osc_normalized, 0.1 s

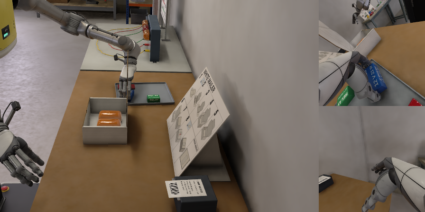R 333 -536 156, 74 -12 -67, 12 -95 30, 104, tips 9 -10 133, 25 112 135, 7 113 135, -11 113 131. L 574 229 23, 8 -9 -99, 24 97 -7, 82, tips 11 -1 134, 25 -99 135, 6 -99 136, -11 -99 131. Base. Camera 576 -1359 779, 9 89 -46, 100 -8 5

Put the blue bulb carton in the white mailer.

[0.000, 0.000, 0.000, 0.000, 0.000, 0.000, -1.00, 0.000, 0.000, 0.000, 0.000, 0.000, 0.000, 0.000, 0.000, 0.000, 0.000, 0.000, 0.000, 0.000, 0.000, 0.000, 0.000, 0.000, 0.000, -0.23, -0.001, -0.029, -0.006, -0.004, 0.024, -0.003, 0.000, 0.014, -0.006, 0.000, 0.008, 0.000, 0.000, 0.000, 0.000]
